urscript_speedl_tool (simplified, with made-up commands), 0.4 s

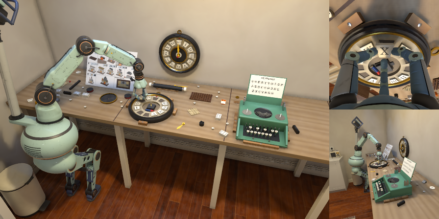R -179 1014 1497, 4 100 -3, 96 -3 29, 29, tips 0 -25 147, 22 14 146, -14 8 144. Base. Camera 1858, -1 60 80, 100 2 0

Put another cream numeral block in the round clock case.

speedl(in_tool([-0.003, 0.012, 0.027, 0.00, 0.00, 0.00]), a=5)
rq_move(230)
set_thumb([0.000, 0.000, 0.000])
set_index([0.000, 0.000, 0.000])
set_middle([0.000, 0.000, 0.000])
set_base([0.000, 0.000, 0.000])
